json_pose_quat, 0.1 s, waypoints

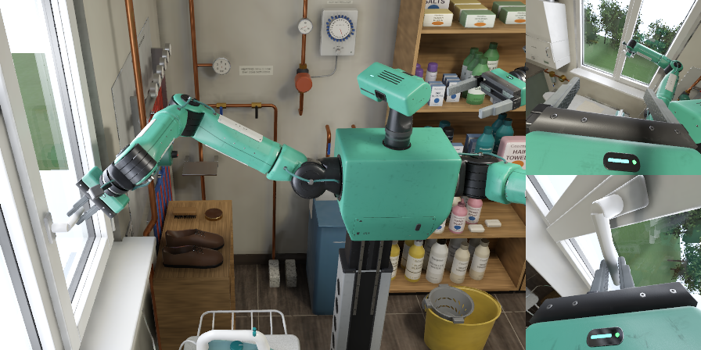R 378 -823 1546, -1 -74 -67, -21 -65 73, 17. L 312 72 1798, 28 -94 -19, -96 -29 2, 110. Camera 1468 -419 2320, -85 2 -52, 3 100 0
{"right": {"position": [0.378, -0.823, 1.546], "rotation": [0.404, 0.909, -0.097, 0.036], "gripper": 0.017}, "left": {"position": [0.312, 0.072, 1.798], "rotation": [0.386, 0.623, -0.454, 0.507], "gripper": 0.110}}

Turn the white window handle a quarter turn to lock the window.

{"right": {"position": [0.382, -0.827, 1.525], "rotation": [0.389, 0.905, -0.135, 0.109], "gripper": 0.000}, "left": {"position": [0.313, 0.070, 1.798], "rotation": [0.385, 0.623, -0.454, 0.507]}}
